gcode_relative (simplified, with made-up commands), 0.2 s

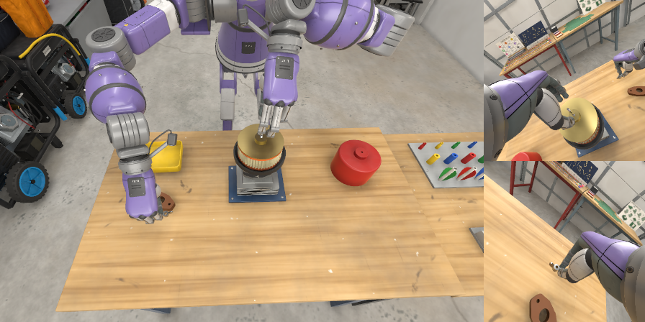R 703 -250 84, -1 1 -100, 100 10 -1, 0, tips 15 38 124, 17 51 125, 6 46 63, -10 43 56. L 572 5 271, 0 -13 -99, -100 -1 0, 43, tips 15 -18 124, 24 -76 125, 6 -76 125, -10 -40 66. Base. Camera 939 -57 631, -59 2 -81, 3 100 1

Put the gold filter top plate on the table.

T1 G91 G1 X9.4 Y-18.9 Z-31.4 A-0.2 B-0.2 C-3.0 S0.0
T2 G91 G1 X0.6 Y-0.6 Z-31.3 A0.0 B0.0 C0.0 S43.4
